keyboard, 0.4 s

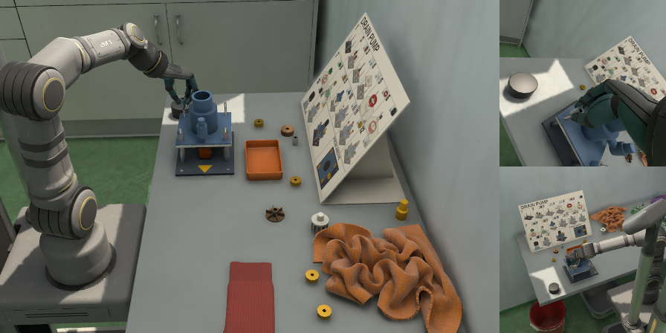R -173 690 1104, 2 100 3, 93 -3 38, 7, tips 13 29 104, 18 49 106, 4 49 105. Base. Camera 809, -1 63 77, 100 1 0

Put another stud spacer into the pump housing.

> f20 x7
